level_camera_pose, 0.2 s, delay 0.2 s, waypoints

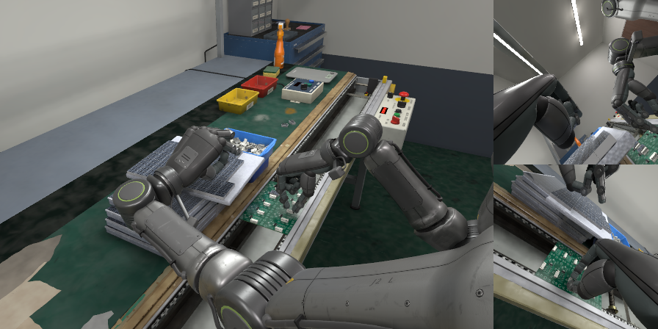R 112 531 697, -6 100 3, -87 -7 48, 0, tips 19 43 148, 19 67 149, 8 52 88, -12 48 78, -26 47 71. L -25 391 705, 52 37 77, -41 90 -16, 0, tips 25 -53 95, 20 -57 148, 7 -52 89, -12 -48 79, -26 -46 72. Camera 543, 0 52 86, 100 -1 0
R528633424494600503413493548000t500500500i500500500m500500500r500500500l500500500 L494598426552537577459590484000t500500500i500500500m500500500r500500500l500500500

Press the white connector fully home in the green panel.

R528626426490599506413488548001t499501500 L494598426551538577459590483000
